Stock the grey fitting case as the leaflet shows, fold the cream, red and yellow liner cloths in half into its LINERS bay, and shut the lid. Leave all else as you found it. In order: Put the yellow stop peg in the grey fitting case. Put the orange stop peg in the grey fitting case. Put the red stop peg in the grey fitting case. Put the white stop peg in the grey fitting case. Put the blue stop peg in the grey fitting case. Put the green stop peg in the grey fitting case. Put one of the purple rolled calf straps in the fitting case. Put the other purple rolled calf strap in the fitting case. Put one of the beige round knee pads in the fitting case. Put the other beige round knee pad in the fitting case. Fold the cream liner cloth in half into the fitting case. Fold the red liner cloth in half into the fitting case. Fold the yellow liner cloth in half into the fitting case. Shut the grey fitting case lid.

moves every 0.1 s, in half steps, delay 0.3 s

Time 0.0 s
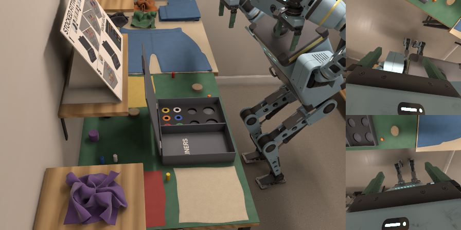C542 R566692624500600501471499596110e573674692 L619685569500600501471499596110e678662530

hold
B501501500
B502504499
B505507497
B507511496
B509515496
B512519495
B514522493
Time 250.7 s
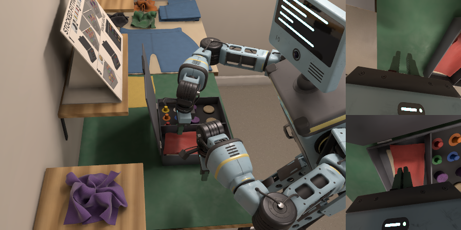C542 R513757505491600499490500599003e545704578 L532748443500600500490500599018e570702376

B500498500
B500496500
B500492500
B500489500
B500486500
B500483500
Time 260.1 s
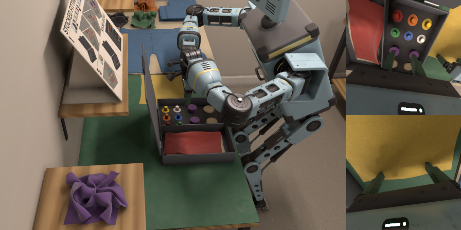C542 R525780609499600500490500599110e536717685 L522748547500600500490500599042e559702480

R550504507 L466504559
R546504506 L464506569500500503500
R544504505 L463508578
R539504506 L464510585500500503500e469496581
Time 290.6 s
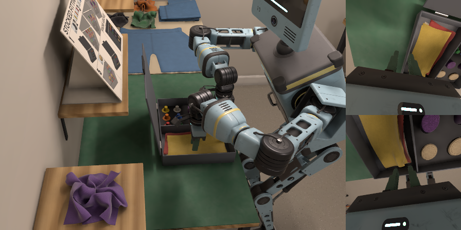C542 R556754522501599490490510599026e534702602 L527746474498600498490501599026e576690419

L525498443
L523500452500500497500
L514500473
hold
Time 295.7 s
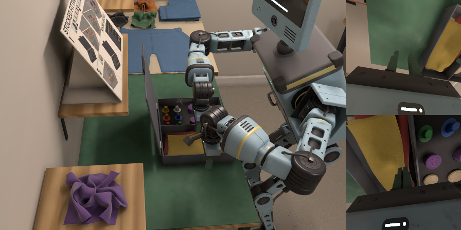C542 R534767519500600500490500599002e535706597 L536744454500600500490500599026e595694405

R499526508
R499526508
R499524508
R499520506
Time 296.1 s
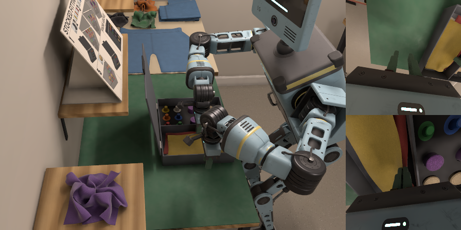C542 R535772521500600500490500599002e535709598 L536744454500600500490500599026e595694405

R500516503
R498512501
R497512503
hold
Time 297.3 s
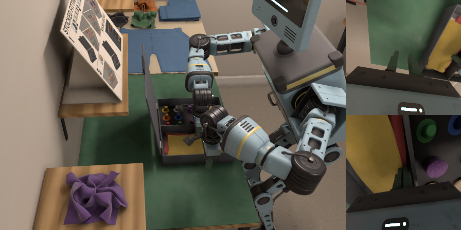C542 R534777522500600500490500599002e535712599 L536744454500600500490500599026e595694405

R505444493499500506500
R506452495
R506462495500500503500
R503478497
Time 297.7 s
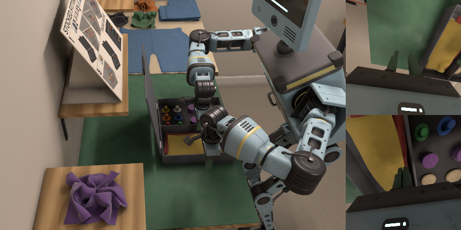C542 R535765522498600500490500599002e535705599 L536744454500600500490500599026e595694405

hold
hold
hold
hold
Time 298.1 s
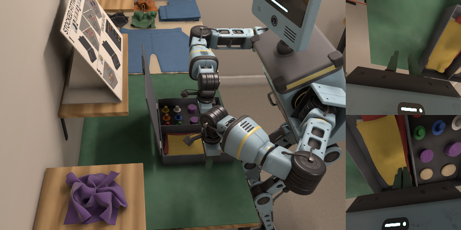C542 R536757521495600500490500600002e535701598 L536744454500600500490500599026e595694405

R493478504499500506540
R487456506499500511540e502462509
R484444506499500514540
R482442507499500514540
R478436508497500515540
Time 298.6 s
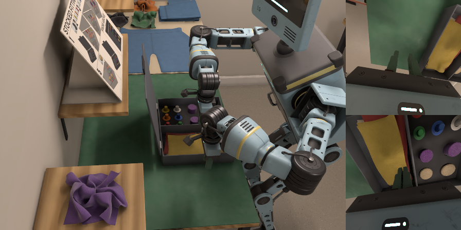C542 R535755521494600500490500600003e535700599 L536744454500600500490500599026e595694405

R475430508498500517540
R471424509500500518540
R466418510500500521535
R462410508498500523500
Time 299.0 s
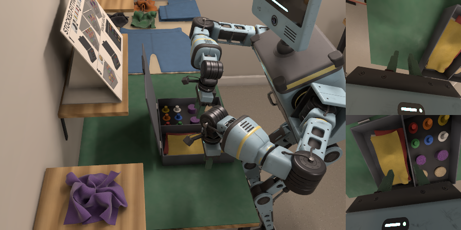C542 R531742522483598498490500600061e536690601 L536744454500600500490500599026e595693405

R458406509498500523500
R451404510498500523500
R445402509498500525500
R443406506496500524500
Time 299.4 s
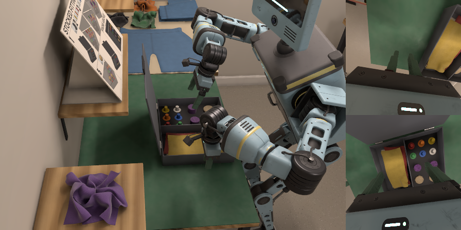C542 R524724524467594497490500599110e538680603 L536744454500600500490500599026e595693405

R441412505498500523500
R442426502498500520500
R442436499500500518500
R441446498499500514500
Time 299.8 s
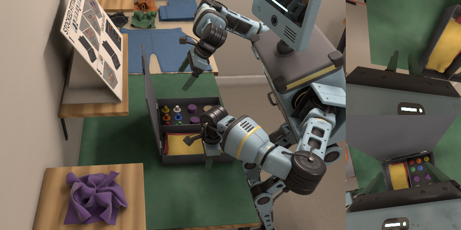C542 R512703526451587495490500599110e542670605 L536744454500600500490500599026e595693405

R439452499499500511500
R441460498499500511500
R445466496499500511500
R448470497499500508500
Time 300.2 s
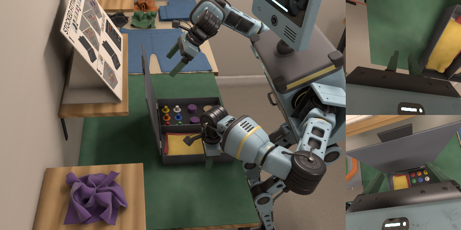C542 R499688526440580494490500599110e544665603 L536744454500600500490500599026e595693405

R452476496498500507500
R470486499499500506500
hold
hold
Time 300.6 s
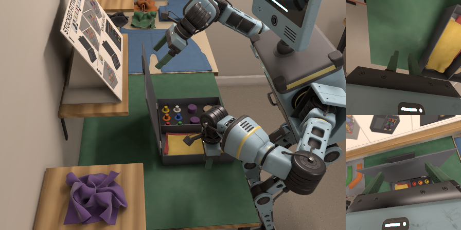C542 R487680525435576494490500599110e545663599 L536744454500600500490500599026e595693405

hold
hold
R493508498
R486516496
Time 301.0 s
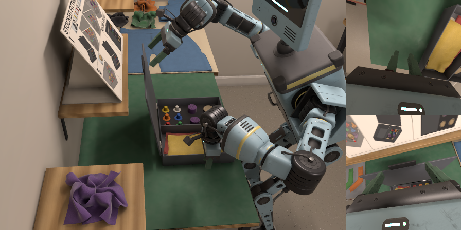C542 R483679525433574493490500599110e545663597 L536744454500600500490500599026e595693405

R481522495
R478524495
R476526494
R476526494
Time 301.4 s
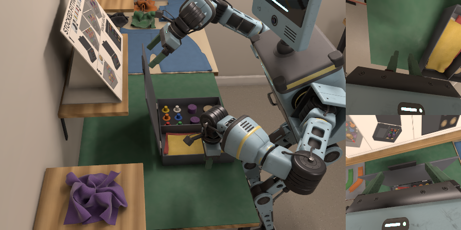C542 R482680524433574493490500599110e545664597 L536744454500600500490500599026e595693405

R481522495
R486516496
R493508498
R497502500
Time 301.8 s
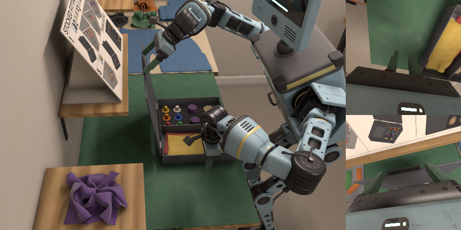C542 R477686523433574493490500599110e543667595 L536744454500600500490500599026e595693405

hold
hold
R500500500500500500496
hold
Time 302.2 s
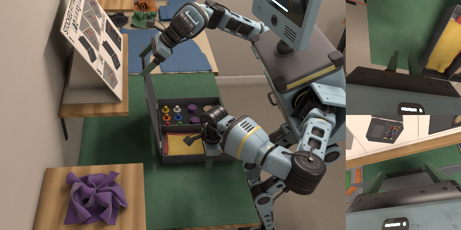C542 R475688523433574493490500599110e543669594 L536744454500600500490500599026e595693405

hold
R500500500500500500496
hold
R500500500500500500496
hold
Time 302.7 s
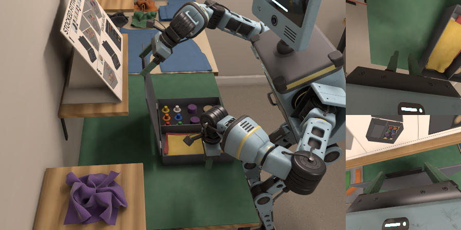C542 R475688523433574493490500599106e543669594 L536744454500600500490500599026e595693405

R500500500500500500496
hold
R500500500500500500496
hold
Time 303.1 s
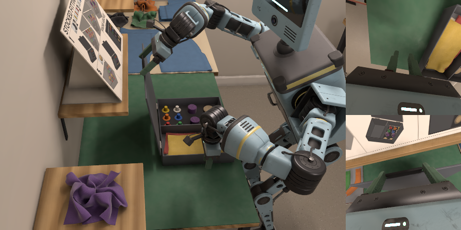C542 R475688523433574493490500599098e543669594 L536744454500600500490500599026e595693405

R500500500500500500496
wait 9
R511498501500500497500
R524496501
R533496502501500494500
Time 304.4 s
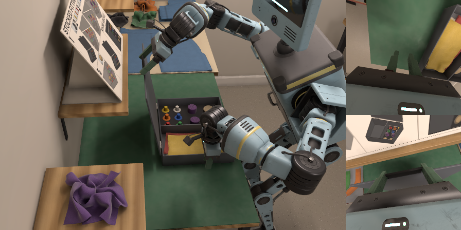C542 R475688523433574493490500599090e543669594 L536744454500600500490500599026e595693405

R535496502501500492500
R539496504501500492500
R542498504501500492500
R547498503499500490500
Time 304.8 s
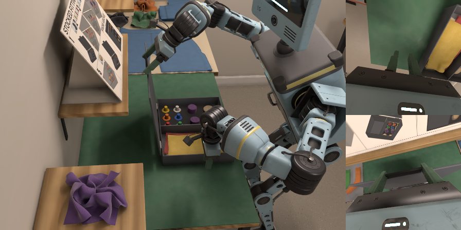C542 R479687523434575494490500600090e543668595 L536744454500600500490500599026e595693405

R551500505501500489500
R554500505501500489500
R554502505500500487500
R554504505501500486500
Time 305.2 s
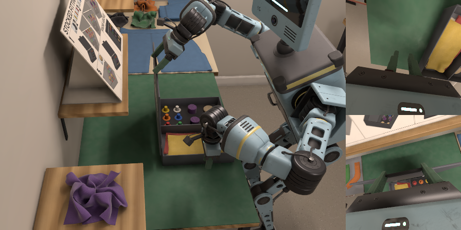C542 R488687524439579494490500599090e544666598 L536744454500600500490500599026e595693405

R552506503501500486500
R548506504501500489500
R544506503501500489500
R539506504501500489500
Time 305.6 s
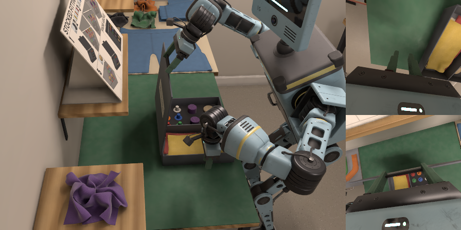C542 R499687525446584495490500600090e544665601 L536744454500600500490500599026e595693405

R535506502499500490500
R531506503501500492500
R528506503501500492500
R517502502
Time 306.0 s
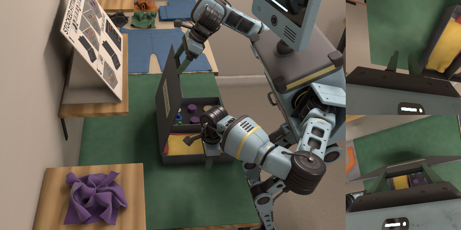C542 R509689526453588496490500600090e544665602 L536744454500600500490500599026e595693405

hold
R503498500
hold
hold
